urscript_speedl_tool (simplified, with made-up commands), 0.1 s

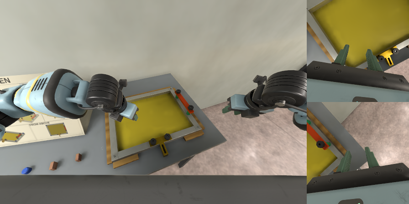R 340 360 269, 8 93 37, 98 -1 -18, 39. L -104 377 256, 12 95 29, 92 0 -38, 48. Base. Head 0 48. Camera 518, 0 74 67, 100 0 0

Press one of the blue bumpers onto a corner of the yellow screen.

right: speedl(in_tool([0.000, 0.000, 0.000, 0.00, 0.00, 0.00]), a=5)
right: rq_move(165)
left: speedl(in_tool([0.000, 0.000, 0.000, 0.00, 0.00, 0.00]), a=5)
left: rq_move(144)
set_base([-0.005, 0.030, 0.12])
set_head([0.00, 0.00])
